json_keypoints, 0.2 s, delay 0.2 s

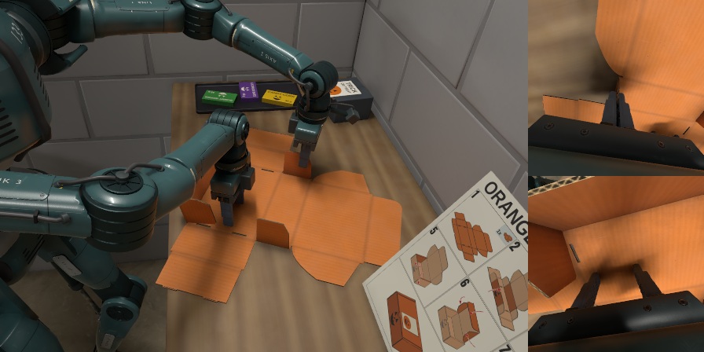R 426 133 15, 4 0 -100, 14 99 0, 59. L 563 278 52, -4 0 -100, -15 -99 1, 2. Base. Camera 552 -490 660, -8 75 -65, 99 14 4
{"right": {"points": [421.2, 133.0, 135.0, 420.6, 93.5, 15.0, 432.1, 171.9, 15.2]}, "left": {"points": [567.9, 278.6, 172.2, 561.3, 267.4, 52.4, 564.6, 289.5, 52.2]}, "base": [0.0, 0.0, 0.000]}

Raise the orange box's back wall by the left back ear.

{"right": {"points": [422.1, 130.7, 123.9, 421.9, 90.7, 4.0, 433.3, 169.3, 4.1]}, "left": {"points": [559.4, 282.6, 175.5, 556.6, 271.2, 55.6, 559.8, 292.9, 55.4]}}
